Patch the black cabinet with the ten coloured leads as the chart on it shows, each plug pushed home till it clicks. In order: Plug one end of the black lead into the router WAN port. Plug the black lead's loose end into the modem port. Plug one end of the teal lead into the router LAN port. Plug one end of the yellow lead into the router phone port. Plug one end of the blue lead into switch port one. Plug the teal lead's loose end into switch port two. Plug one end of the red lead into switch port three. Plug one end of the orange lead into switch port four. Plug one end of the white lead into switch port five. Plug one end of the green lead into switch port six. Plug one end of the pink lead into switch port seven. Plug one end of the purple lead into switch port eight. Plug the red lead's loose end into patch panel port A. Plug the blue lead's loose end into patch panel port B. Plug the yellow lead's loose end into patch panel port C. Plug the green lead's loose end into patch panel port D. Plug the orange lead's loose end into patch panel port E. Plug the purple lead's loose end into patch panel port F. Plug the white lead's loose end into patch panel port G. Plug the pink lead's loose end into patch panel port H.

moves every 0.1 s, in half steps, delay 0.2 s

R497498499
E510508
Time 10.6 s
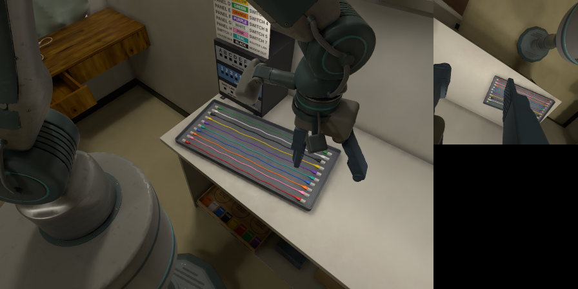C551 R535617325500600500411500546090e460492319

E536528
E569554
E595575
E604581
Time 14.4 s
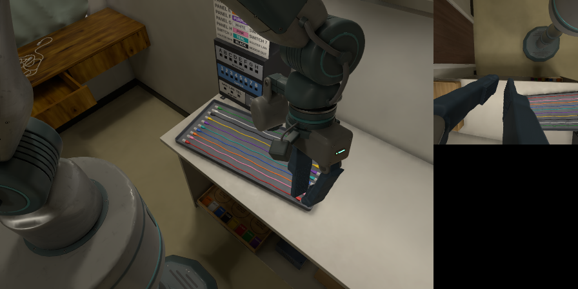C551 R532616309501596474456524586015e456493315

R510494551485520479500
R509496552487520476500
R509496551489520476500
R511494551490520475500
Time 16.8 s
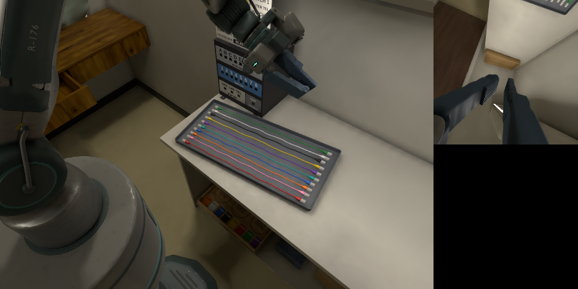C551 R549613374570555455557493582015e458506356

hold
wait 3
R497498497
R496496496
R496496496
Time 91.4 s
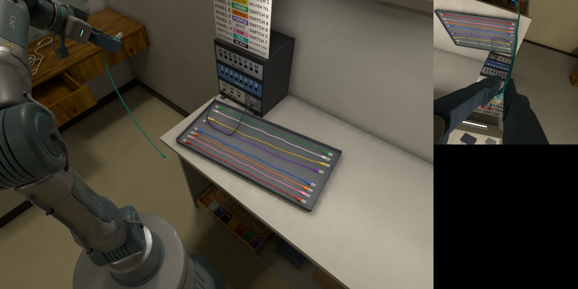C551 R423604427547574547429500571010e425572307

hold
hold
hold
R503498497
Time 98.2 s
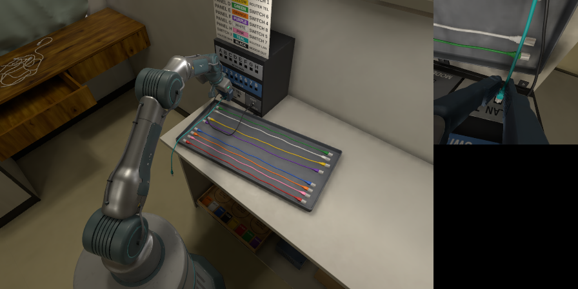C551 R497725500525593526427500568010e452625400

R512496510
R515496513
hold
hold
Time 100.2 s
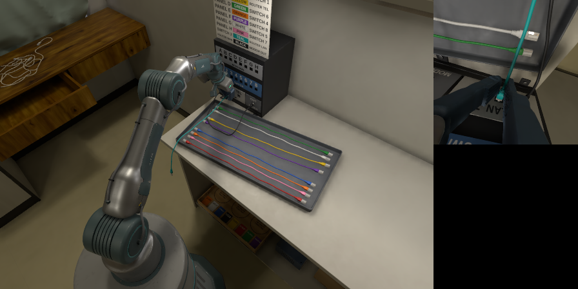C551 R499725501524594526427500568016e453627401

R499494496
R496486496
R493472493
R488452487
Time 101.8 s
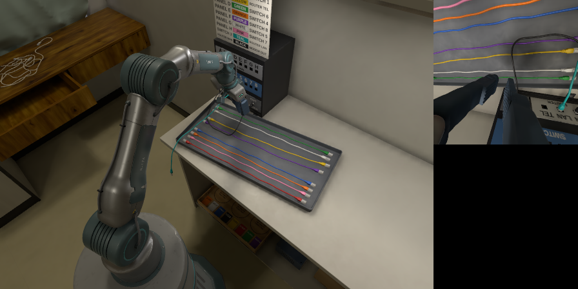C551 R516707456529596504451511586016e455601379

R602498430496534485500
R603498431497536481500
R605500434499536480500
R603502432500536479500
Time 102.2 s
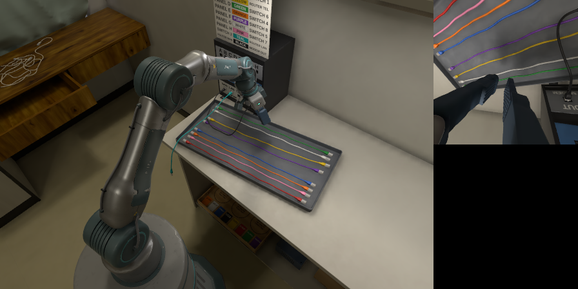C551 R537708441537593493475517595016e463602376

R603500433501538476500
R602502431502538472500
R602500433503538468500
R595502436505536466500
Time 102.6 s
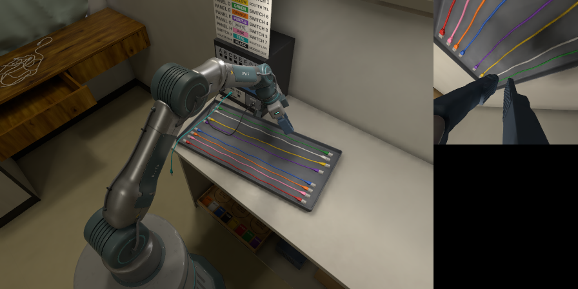C551 R559709427547586482505518598016e471607375

R585502441504534466500
R571506446505530465500
R559514451505526464500
R548528457504522465500
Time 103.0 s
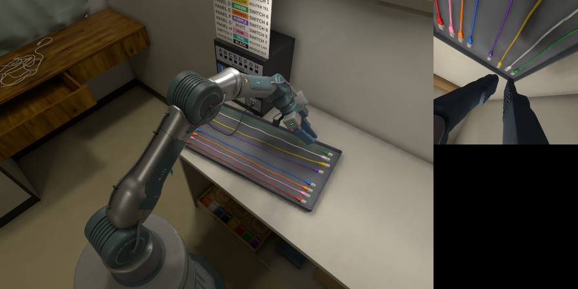C551 R578710414559575470533511594016e479613374

R541544461503518469500
R536552464504514472500
R528550469505512472500
R516530480504508481500
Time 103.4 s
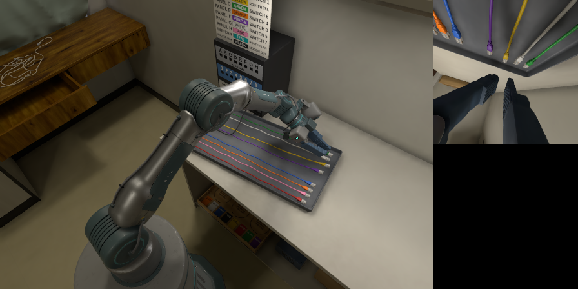C551 R589717405570561462549499587016e485620376

R504510492
hold
hold
hold
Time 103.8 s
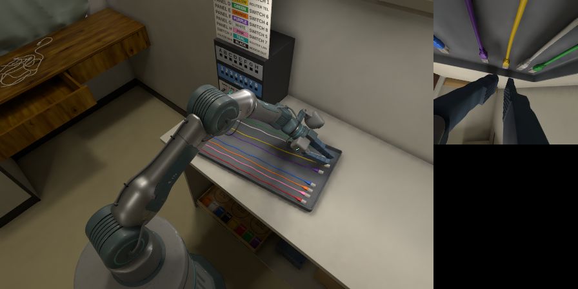C551 R592723401574554460552491585016e489627377

hold
hold
R497498500
hold
R497498500
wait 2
R499512498503492497500
R499524498507486496500
R497526497
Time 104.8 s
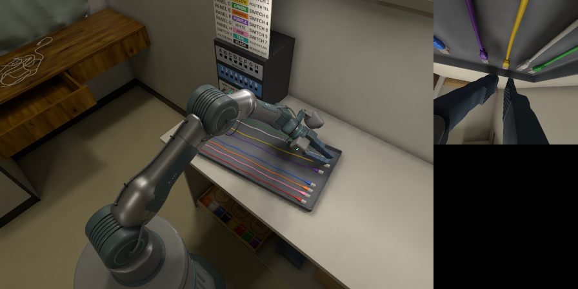C551 R592723402574554461552491585016e489627377

R499518498502496499500
R499516498
R499510498502500499500
R497504497507500497500
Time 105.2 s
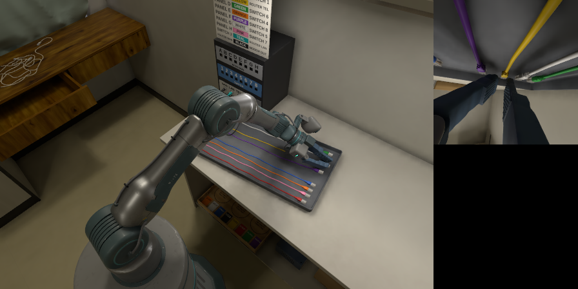C551 R592729402577554467546488588016e489627377

R497500497512500493500
R497498497509500495500
hold
hold
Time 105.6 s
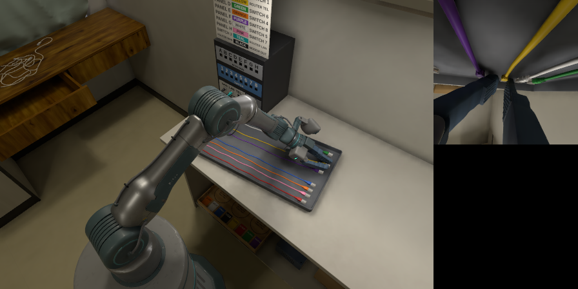C551 R591730401579553470546481587015e490627377

R497500497500500500493
hold
hold
hold
hold
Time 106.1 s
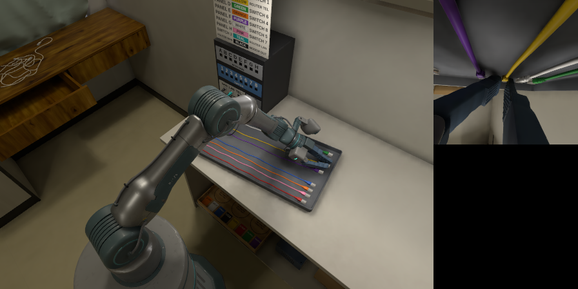C551 R591730401579553470546481587010e490627376

R499492499
R499482499
R497472500
R497468500
R499478499
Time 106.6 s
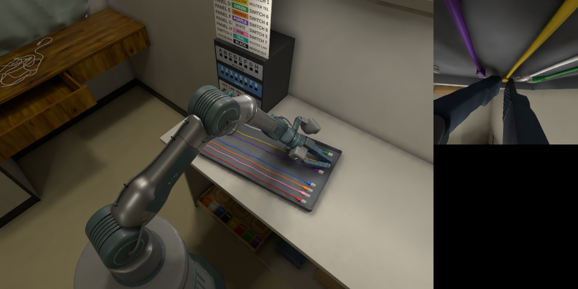C551 R591729401579553470546481587010e489626376

R499490499
R499498499
hold
R501494499
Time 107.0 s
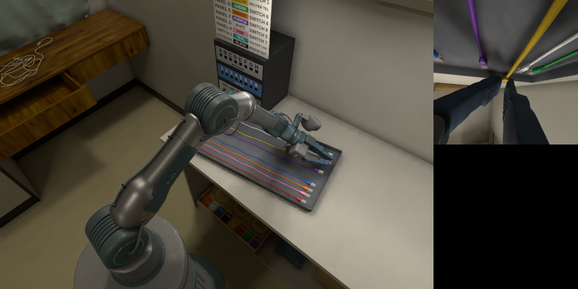C551 R591725401579553470546481587010e488623375

R517486489
R536480476500502500500
R550484468500506500500
R554494466500508500500
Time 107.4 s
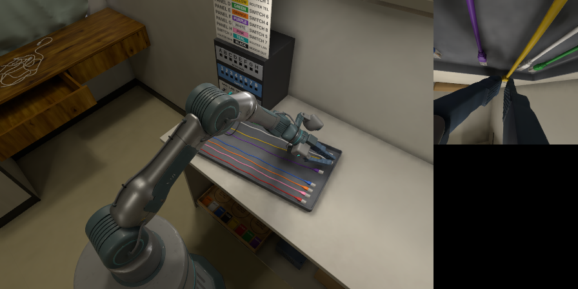C551 R594724400579553470546481587010e489623374

R548500471501506499500
R538500475501504499500
R523506484
R512510490500500500509
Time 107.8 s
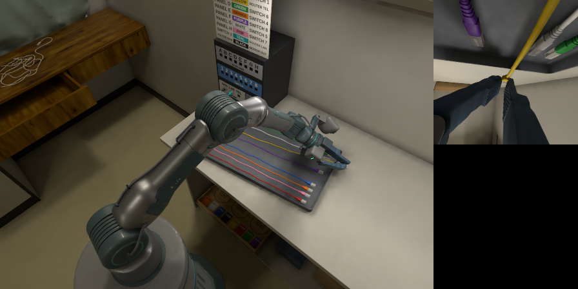C551 R605723393578553466550481584010e494627371

R504508496
hold
hold
hold
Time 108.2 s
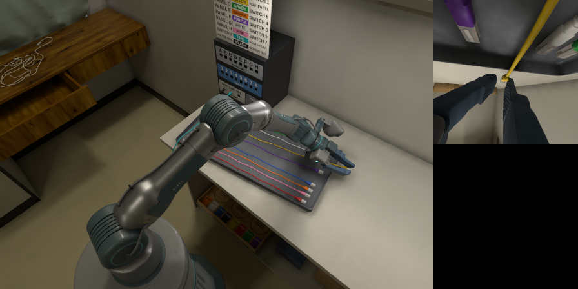C551 R608725391577554466550481584019e497630370

R494500500499504510500
R492506503497508521500
R490508504499508527500
R490508504500506528500
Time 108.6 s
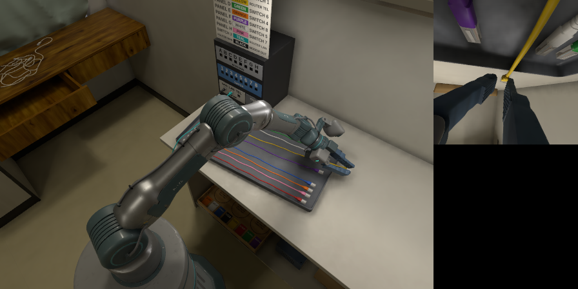C551 R607726391574557464553484583019e497630370

R490508504503504530500
R490510506506502532500
R489508506511500532500
R489508506513496533500
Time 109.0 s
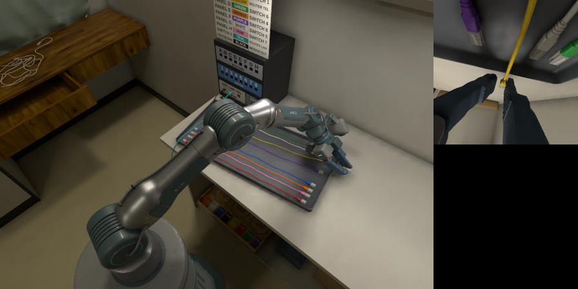C551 R606728393559572462558495581019e499633370

R489508506516494531500
R490508507517492530500
R490506507518490526500
R490504507518490524500
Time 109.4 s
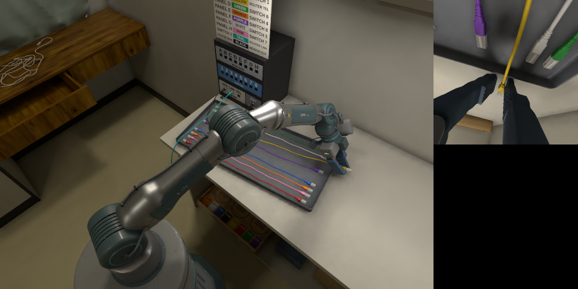C551 R604731394541586471557501583019e502636367

R493500504512492516500
hold
hold
hold
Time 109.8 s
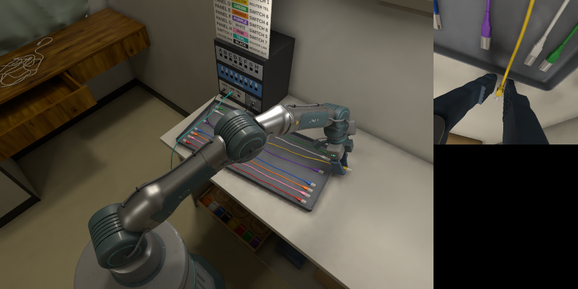C551 R603732396530594483551500586019e505637363

hold
R495500499498506497500
R492502498495508491481
R493500500496506493500
hold
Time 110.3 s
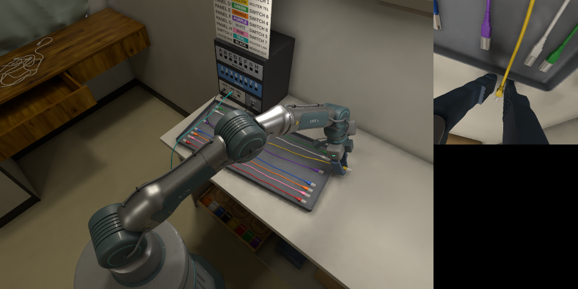C551 R603732395530594482552500585019e505637363

hold
R497494499
R496474501
R496450501
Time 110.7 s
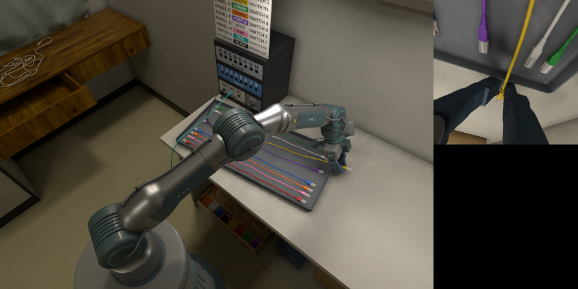C551 R602732395532592479555500584010e504637364

R491430501
R487424502
R476410504499498498500
R466402506499496498500
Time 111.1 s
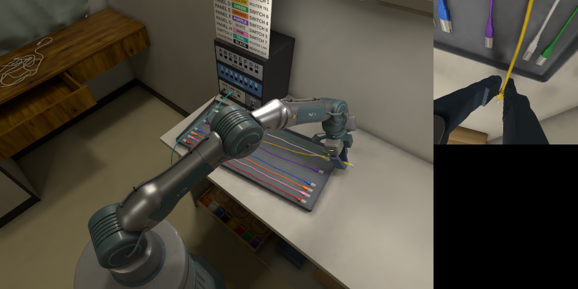C551 R602724395532592479555500584010e502632363

R455396508499494498500
R450400508497494499500
R447402509497494499500
R443404511499494498500
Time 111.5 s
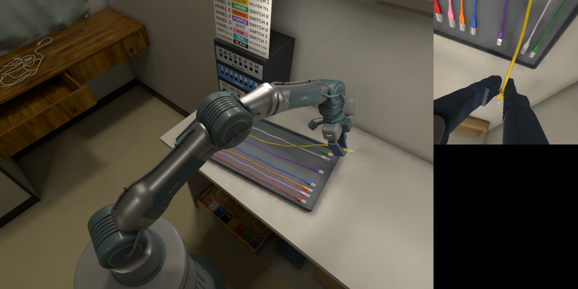C551 R596705397534592480552499585010e495618361

R441404509499492498500
R440404508499492498500
R440406507501492497500
R440408506501494497500
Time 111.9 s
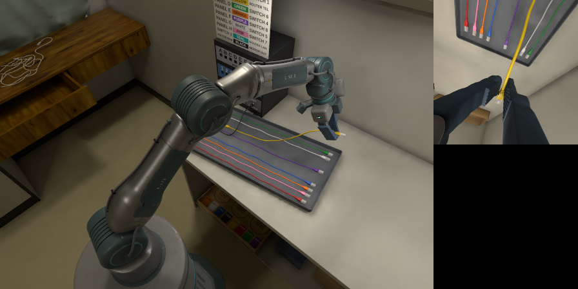C551 R584684399537591481547499588010e483604358

R438406507501492497500
R438406506500492496500
R437408503502492495500
R437410502504492494500
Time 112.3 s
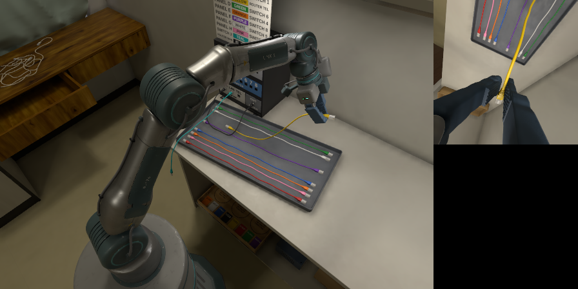C551 R572665401540590484542498591010e471592354

R437410502504492494500
R435410500502492495500
R433412500501490493500
R430416499503490492500
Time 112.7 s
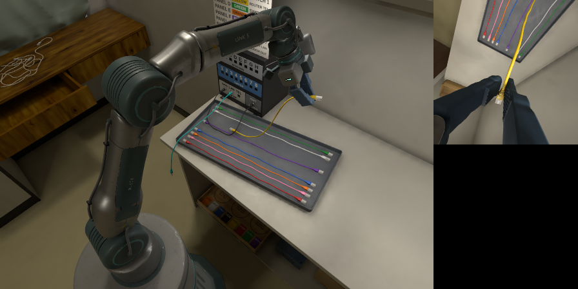C551 R559645402546588488536494593010e457583347

R426418499503490492500
R423422499504488494500
R417428501504486494500
R413434500502484493500
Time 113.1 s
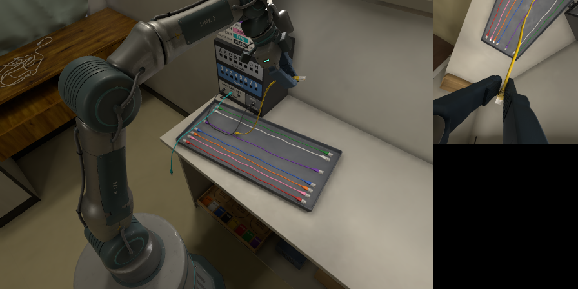C551 R544628402551586493529490595010e444576338

R410440500502484493500
R404448501501482496500
R402454497501480496500
R401458496501480496500
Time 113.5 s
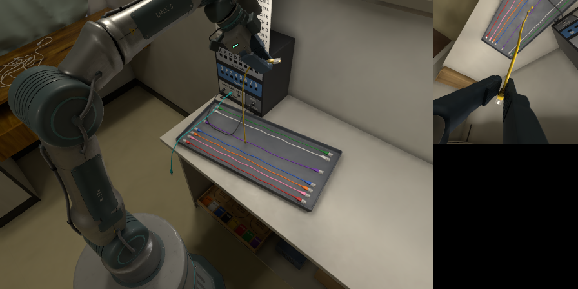C551 R526613403556583501517487598010e431572327

R397462495503478495500
R396464496503476495500
R397468496502474496500
R396470498502472496500
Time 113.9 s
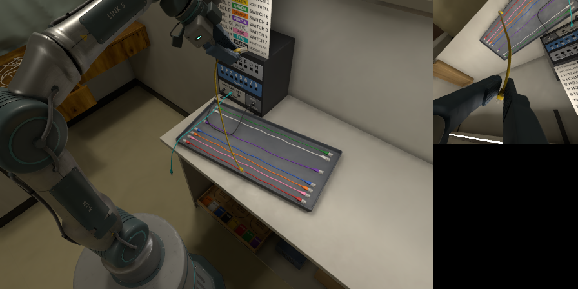C551 R505604403559580511501486599010e421571314

R394474503504470496500
R392478508504468496500
R393484515500464496500
R393490521498464496500
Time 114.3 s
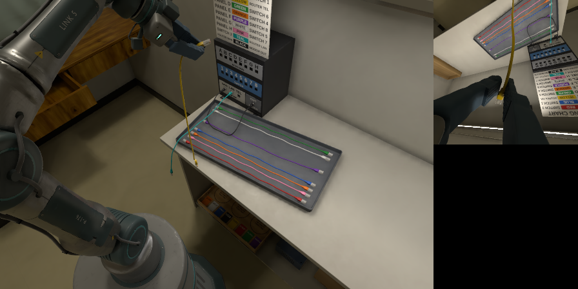C551 R483598403560577524481484597010e417573299

R393498528497464495500
R394508534495462495500
R396518536492464493500
R400526539490466493500
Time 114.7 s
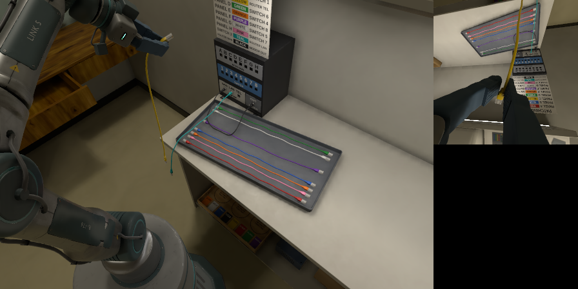C551 R460596407555574538456487589010e422575291

R402534542488468493500
R410536539488470492500
R442524526494482495500
hold
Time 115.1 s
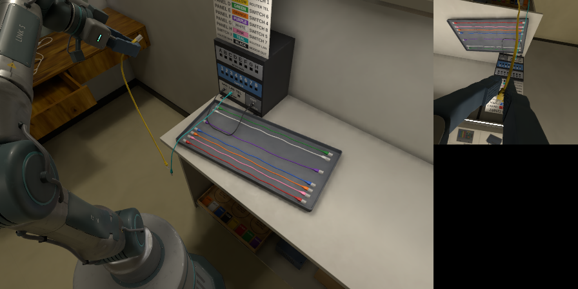C551 R439601415549574546435496576010e427574294

R499500499499498501500
hold
hold
hold
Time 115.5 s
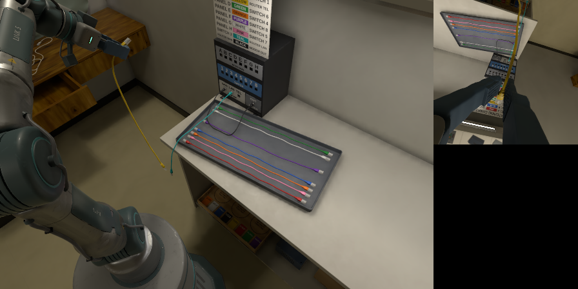C551 R431604418547574548429500571010e428573298

hold
hold
hold
R501498499
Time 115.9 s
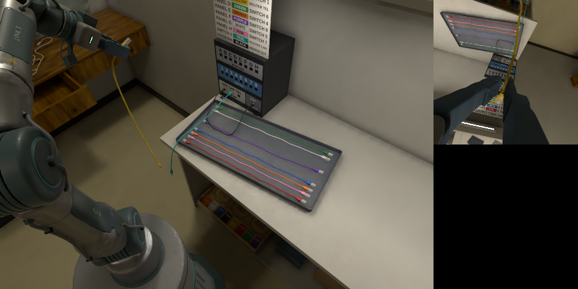C551 R431604418547575547429500570010e428573298

hold
R500498497
hold
hold
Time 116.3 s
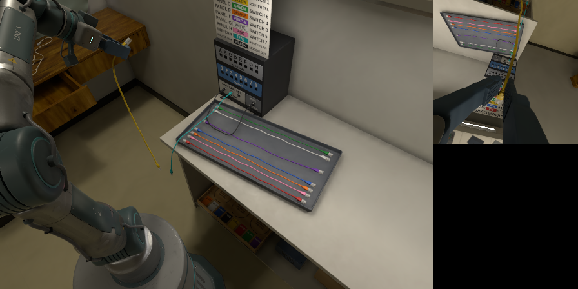C551 R432604418547575547429500570010e428573298

hold
hold
hold
hold
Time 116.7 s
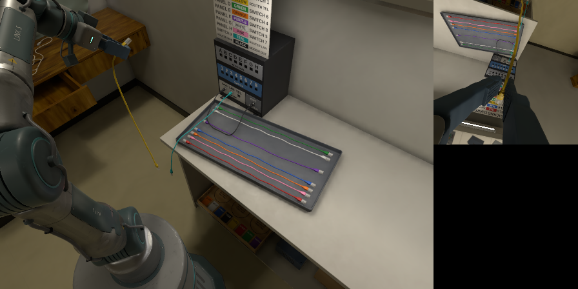C551 R432604418547575547429500570010e428573298

R500544500492494500500
R501588501483488500500
R505608506480488502500
R509604508480490504500
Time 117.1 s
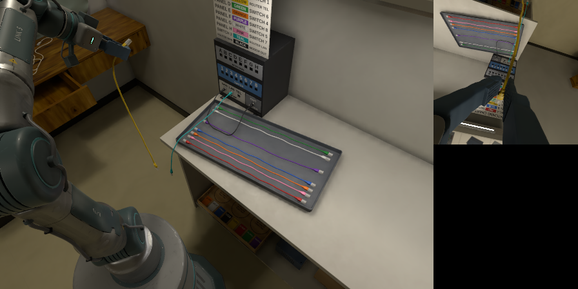C551 R432608418546576546428501569010e427573298

R517602515481492508500
R524598522483494508500
R538582536486498508500
R552568549490504507500
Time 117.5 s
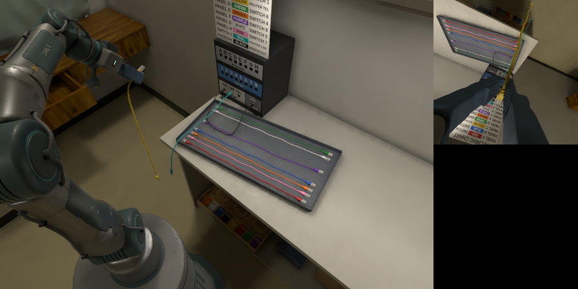C551 R434631421541583538423509563010e425572302

R560558558493508507500
R560554560497508507500
R560554560498506507500
R561556559499504506500
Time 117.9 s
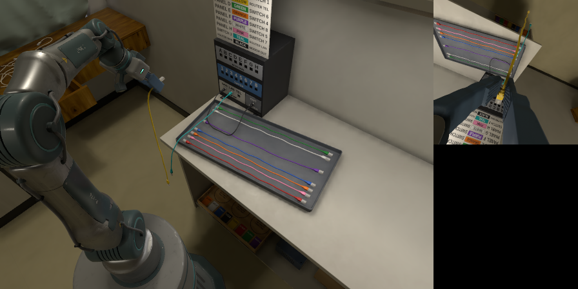C551 R444647431536588530423510563010e422571318

R562556558499504506500
R561556559501504504500
R561556561501504504500
R560556562503504503500
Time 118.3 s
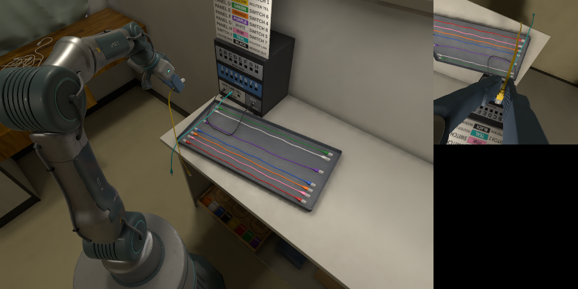C551 R457660444532591526425507566010e425573336

R560558560503502503500
R556560557503502503500
R555564555
R554568554501502501500
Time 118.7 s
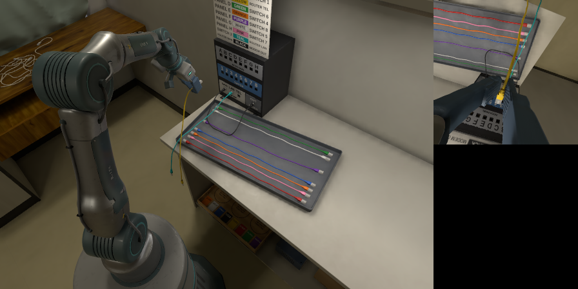C551 R470674457530592526427505568010e431579353

R549574550501502501500
R546576547501502501500
R545578545501502501500
R544580544
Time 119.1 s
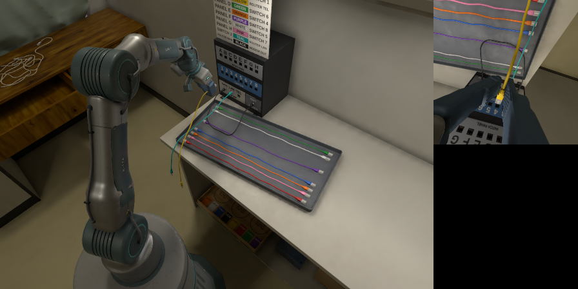C551 R482689469528593525428503569010e438588369

R542584543500500500500
R539582540500500500500
R533570535
R525556526
